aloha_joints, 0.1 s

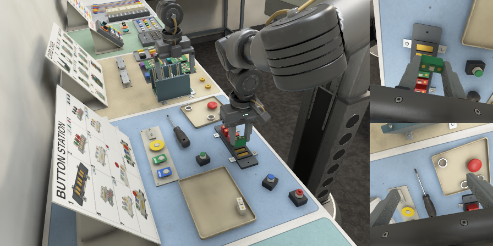R joints 106 24 -126 114 -58 2 -90, 467 -196 171, 0 0 -100, -100 7 0, 110. L joints 84 16 -113 116 -70 -16 92, 392 122 81, 0 0 -100, 99 -13 0, 35. Torso joints 866. Base. Camera 723 616 617, -25 -74 -62, -92 37 -8
[1.466, 0.273, -1.978, 2.026, -1.219, -0.278, 1.599, 0.32, 1.845, 0.414, -2.194, 1.996, -1.009, 0.030, -1.562, 1.00, 0.866, 0.000, 0.000, 0.000]

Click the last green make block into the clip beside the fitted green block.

[1.428, 0.230, -1.982, 2.031, -1.225, -0.322, 1.703, 0.21, 1.845, 0.411, -2.193, 1.995, -1.010, 0.031, -1.560, 1.00, 0.866, 0.000, 0.000, 0.000]
